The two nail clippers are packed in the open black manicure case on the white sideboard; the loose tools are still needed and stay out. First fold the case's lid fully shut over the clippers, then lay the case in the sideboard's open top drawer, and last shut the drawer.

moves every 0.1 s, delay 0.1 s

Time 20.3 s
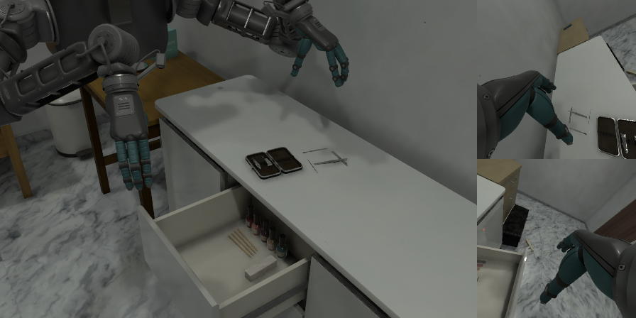C534 R453622429505600501522500402096t515488623i521606624m504606625r487607622e361611459 L544613509501600497416502554096t515512623i521394624m504394625r487393622e536619597

hold
Rt500499499i500502499
Rt500492497i500509496m500505498r500503499
Rt499485492i500518490m500512493r500509495
Rt500480487i500521485m500520486r500516490
Rt501483486i500517487m500515488r500517488
Rt499490492i500510490m500510492
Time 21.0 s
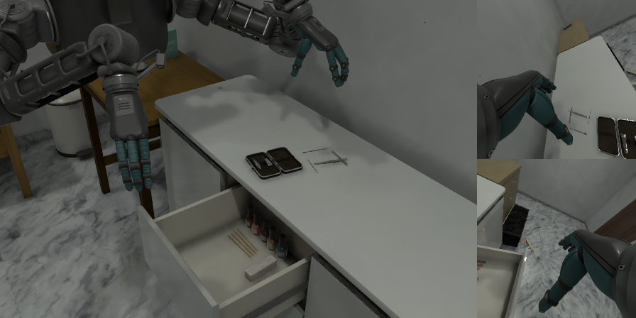C534 R453622429505600501522500402096t515474616i521620617m504618619r487615617e361611459 L544613509501600497416502554096t515512623i521394624m504394625r487393622e536619597

Rt500495495m500506494r500507494
Rt500499498m500504497r500506495
Rm500503498r500504496
R504502505500496500500
R511505513500491500500i500499500m500500501
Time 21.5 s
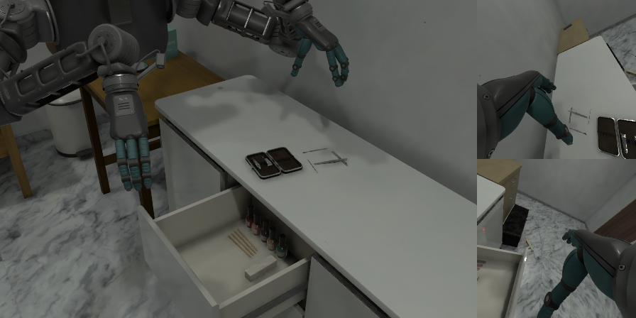C534 R453622429505600501522500402096t515464607i521630607m504630609r487630605e361611459 L544613509501600496416502554096t515512623i521394624m504394625r487393622e536619597

R518509521501486499500m500499500
R523511526501482499500t500501501m500499501r500499501
R524512528501481499500
R524511528501480499500i500499501
R524511528501480499500
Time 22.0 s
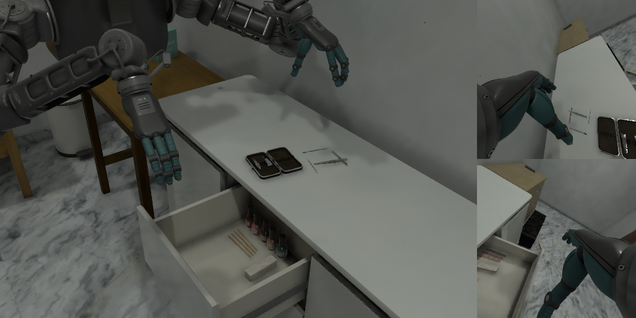C534 R462626439505600503545501411096t515464607i521629608m504629609r487630605e363614460 L544613509501600497416502554096t515512623i521394624m504394625r487393622e536619597

R524512528501480499500m500499501r500499501
R524512528501481499500t500501501
R525511528502481499500i500499501e512504503
R525511528502480499500
R524511528501480499500m500499501r500499501
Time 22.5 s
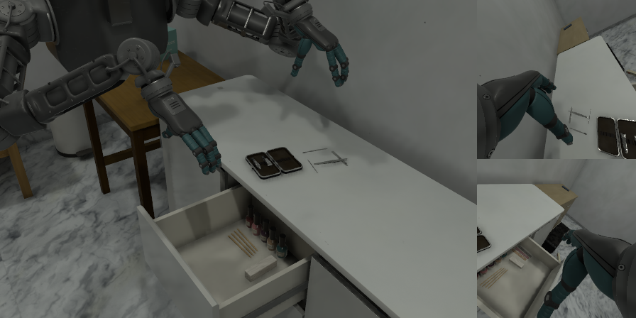C534 R474632454505600507573501431096t515465608i521628609m504629610r487629606e369618462 L544613509501600497416502554096t515512623i521394624m504394625r487393622e536619597

R524512528501480499500m500499500
R524512528501481499500t500501501
R525512528501481499500m500499500
R524512528501480499500i500499501m500499501r500499501
R524511528501480499500t500503501i500498501
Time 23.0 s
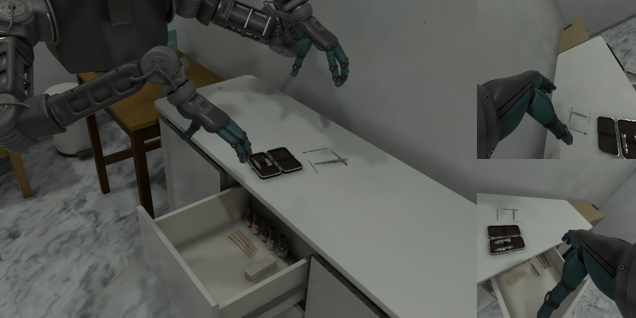C534 R486638469503599510592501461096t515466609i521627609m504627611r487628607e377621465 L544613509501600497416502554096t515512623i521394624m504394625r487393622e536619597

R524511528501480499500t500501501i500499501
R523510525501481499500
R519509521501481499500m500499501r500499500
R515507517501481499500t500501500i500498501
R513507515501480499500t500500501i500499501
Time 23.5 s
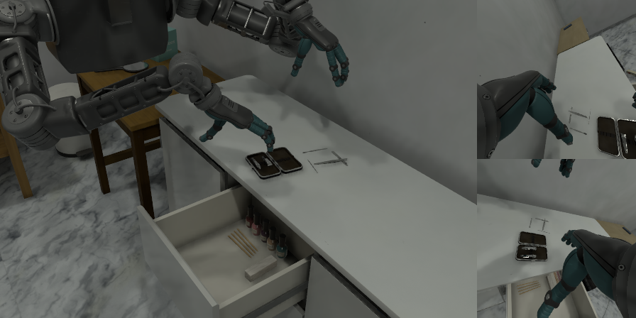C534 R498644482500599512600501495096t515467610i521626610m504626612r487627608e388622469 L544613509501600497416502554096t515512623i521394624m504394625r487393622e536619597

R514509516501483499500
R517513520501487500500
R520518524501491500500
R522522526500493500500
R522526526500494499500e520505516
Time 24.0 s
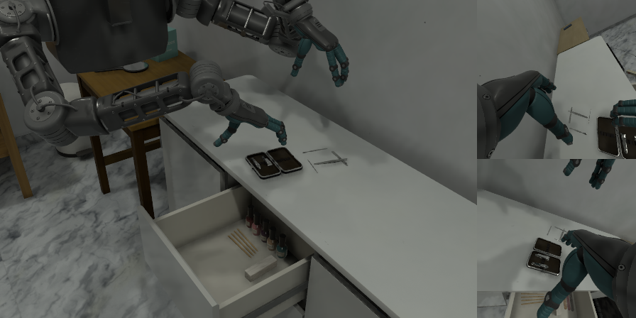C534 R506650492497599513598500522096t515468611i521625611m504626612r488626608e397623475 L544613509501600497416502554096t515512623i521394624m504394625r487393622e536619597

R520529524500493499500e519506517
R518530521501493499500e517502514
R516528519501493500500e516494510
R511520512500495500500e512492505
R505509505
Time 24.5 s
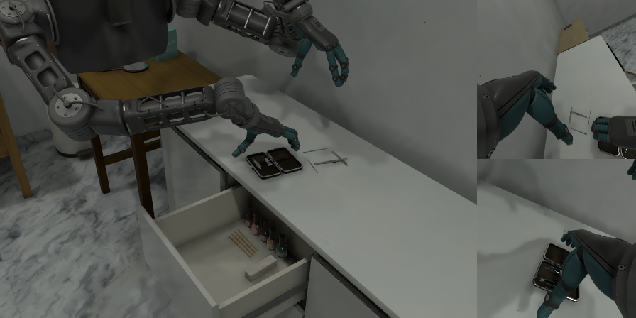C534 R516664503496599514594499534096t515468611i521625611m504626612r488626608e407624482 L544613509501600497416502554096t515512623i521394624m504394625r487393622e536619597

R501502500500499499500
hold
hold
hold
R501500500
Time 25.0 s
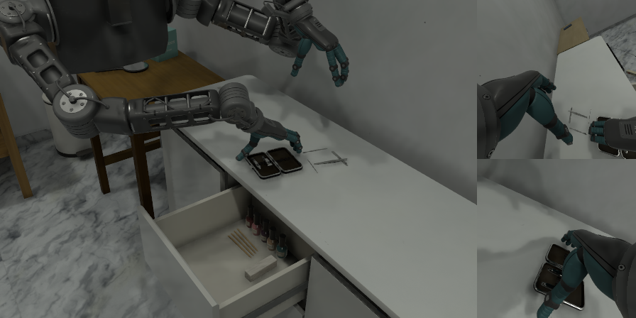C534 R517666505496599513593499536096t515468611i521625611m504626612r488626608e408623483 L544613509501600496416502554096t515512623i521394624m504394625r487393622e536619596

R503502499e503495500
R504503499e504493500
R505503498e505492500
R504503499e503494500
R502504499e501495499
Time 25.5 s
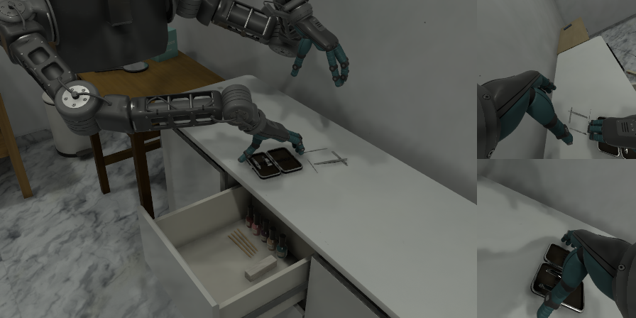C534 R519667504496599513593499536096t515468611i521625611m504626612r488626608e409621483 L544613509501600496416502554096t515512623i521394624m504394625r487393622e536619597

R500505500e501497499
R500506500e501497499
R500506500e501497499
R500506500e501497499
R500506499e501497499
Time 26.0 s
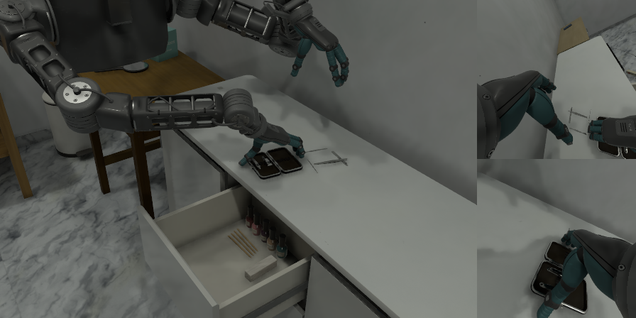C534 R519670504496599513593499536096t515468611i521625611m504626612r488626608e410619483 L544613509501600496416502554096t515512623i521394624m504394625r487393622e536619597

R500507500e501497499
R499499500e500501500
Rt499501500
hold
hold
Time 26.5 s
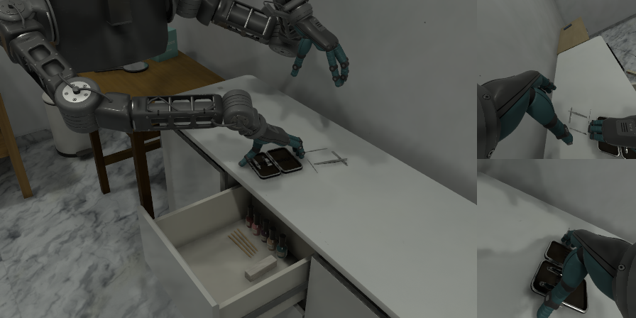C534 R519670504496599513593499536096t515468611i521625611m504626612r488626608e410619482 L544613509501600497416502554096t515512623i521394624m504394625r487393622e536619597

hold
hold
R500496500t500507505i500489508m500489508r500490509
R500493499t500512508i500487509m500488509r500489509e501493497
R500494499i500487509m500488509r500488509
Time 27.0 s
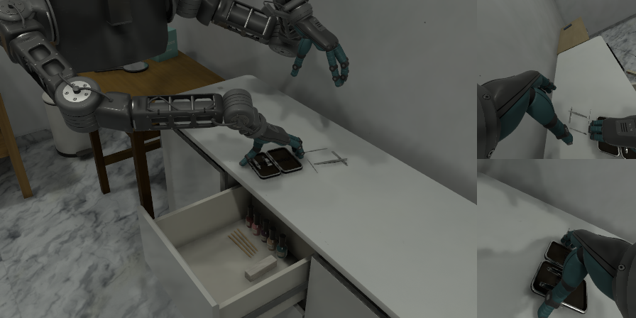C534 R519669504496599513593499536096t515471613i521620615m504621616r488622613e410618482 L544613509501600497416502554096t515512623i521394624m504394625r487393622e536619597

R500498499m500494503
Rt500500501i500500499m500494503r500494503
Rt500495496i500497501m500498500r500498501
Rt500499498i500495501m500498500r500498501
Ri500495502m500498500r500498501
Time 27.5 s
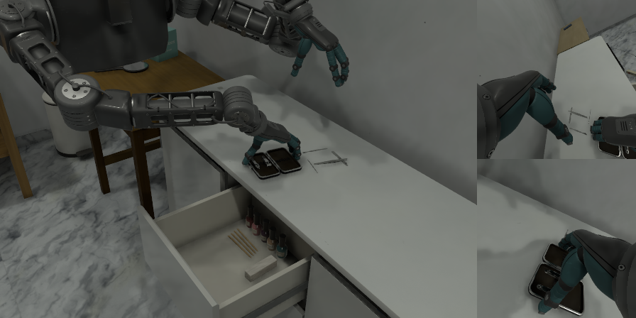C534 R519668504497599513593498536096t515475616i521612620m504614622r488613619e410617481 L544613509501600496416502554096t515512623i521394624m504394625r487393622e536619597

R499499500501500497500t500505502i500494503m500495502r500498501
R498497499502500494500r500498501
R497494499503500490500i500494503m500496502r500498501
R497492499504500488500r500496501
R496492499504500486500t498501500i500493502
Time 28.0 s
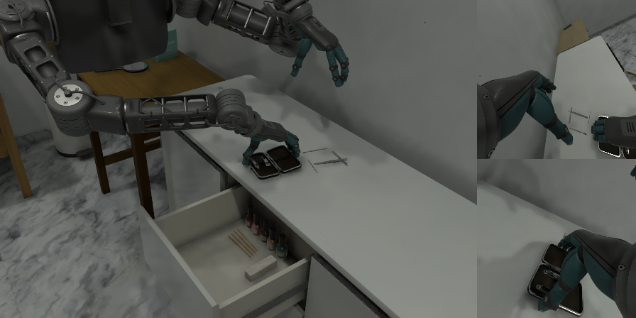C534 R519666504506598516593488536096t516478617i521611622m504612623r487612619e406619479 L544613509500600496416502554096t515512623i521394624m504394625r487393622e536619597

R495492498504501486500i500493502
R494494498504501487500
R495495497503500490500t498504502i500494503m500496502r500499500
R497497498502500494500m500497501
Rm500497501
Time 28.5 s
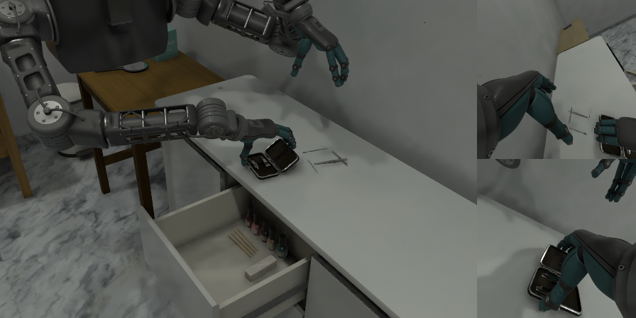C534 R517663503527594522588467534096t515479617i521607624m504609624r487609620e395627476 L544613509500600496416502554096t515512623i521394624m504394625r487393622e536619597

Rt500505502i500494502m500496501r500501500
Rm500496501
Rt499505502
Rt499502501i500498501m500498501
Rt500499500i500501500m500501500r500499500
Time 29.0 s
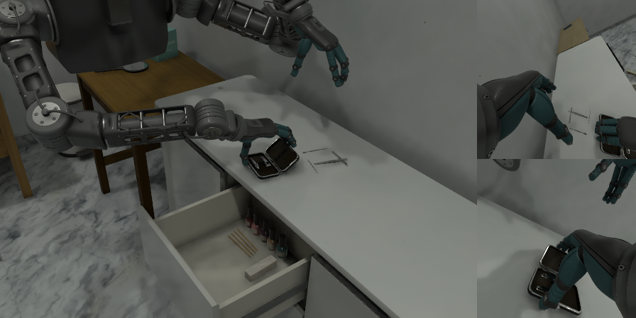C534 R517662503528593523588466534096t515480619i521606624m504608625r487610620e394627475 L544613509501600496416502554096t515512623i521394624m504394625r487393622e536619597

Rt500497498i500502499m500503498r500502499
Rt504495497i500507497m500504497r500504497
Rt501491494i500517489m500513491r500510493
Rt498493495i500513491m500511493r500511493
Rt498497498i500509493m500509494
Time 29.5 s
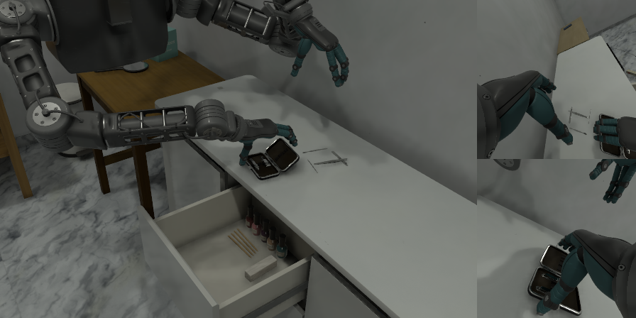C534 R517662503528593523588466534096t517472614i521618618m504617619r487616615e394628475 L544613509501600497416502554096t515512623i521394624m504394625r487393622e536619597

Rt499502500i500501498m500502498
R502503502499499504500t500499499i500502498m500503497r500504497
R506509504498499510500t500498499i500499500m500501499r500501499
R508511505496499514500t500498499
R507510503495500514500m500499501
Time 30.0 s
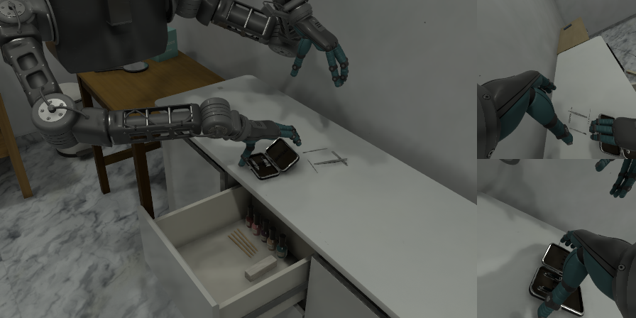C534 R518665504519596521590474535096t515470612i521622613m504623614r487624610e398626477 L544613509500600497416502554096t515512623i521394624m504394625r487393622e536619597

R503506501496500511500t500508505i500489508m500488508r500488508
R501502500498500506500t500512507i500489508m500488508r500488508
R500498499500500501500i500488508m500488508r500488508
R499497499501500498500t500504503i500498501m500495503r500496503e496498496
R497496498501500495500t500495496i500496501r500495503
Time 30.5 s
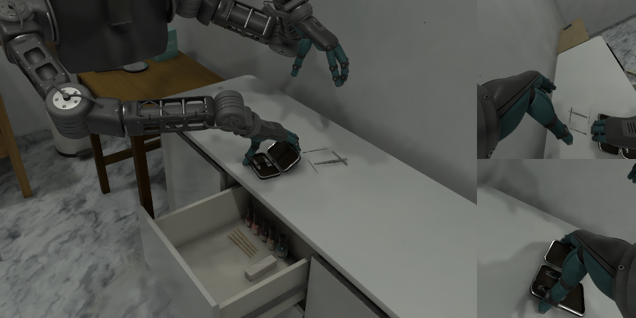C534 R519666504507598518592487536096t515477617i522615620m504611623r487611619e405621479 L544613509501600496416502554096t515512623i521394624m504394625r487393622e536619597

R495495498502500491500t500499498i499492503m500500499r500495502
R494494498504501489500t500502499i499492503m500500499
R494493498504501488500t500507503i500492504m500498501r500496500
R494493497504501488500
R493494497503501488500i500495502m500498501
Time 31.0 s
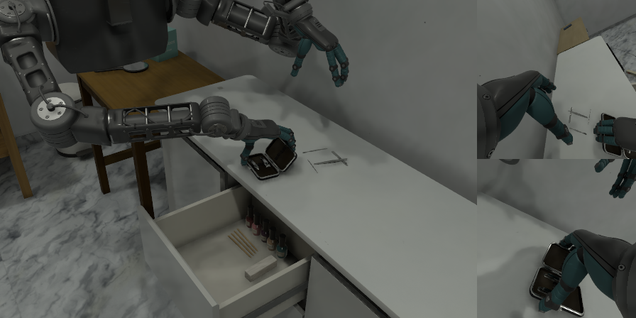C534 R517663503524595522589470534096t515478617i521607623m504609624r487605621e397625476 L544613509500600496416502554096t515512623i521394624m504394625r487393622e536619597

R492496497503501489500i499494502m500497501r500497500
R492497497503501489500t500502501m500497501
R492498497503501489500t500502501i500495502m500496501r500496500
R492498497503501489500t500506503i500495502m500496501r500496500
R492499497503501490500t500505502
